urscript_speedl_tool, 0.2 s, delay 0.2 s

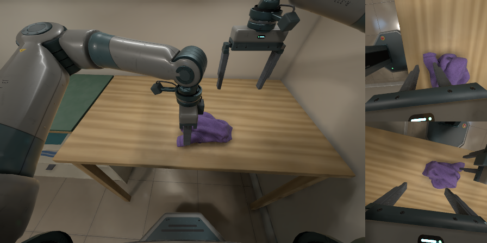R 195 261 404, 0 100 0, -100 0 0, 128. L 15 402 291, 0 100 0, 0 0 100, 47. Base. Head 0 48. Camera 474, 0 75 67, 100 0 0

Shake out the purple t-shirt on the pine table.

speedl(in_tool([0.000, 0.000, 0.000, 0.00, 0.00, 0.00]), a=5) # right
rq_move(0) # right
speedl(in_tool([-0.001, -0.003, 0.092, 0.00, 0.00, 0.00]), a=5) # left
rq_move(161) # left
set_base([0.000, 0.000, 0.00])
set_head([0.00, 0.00])
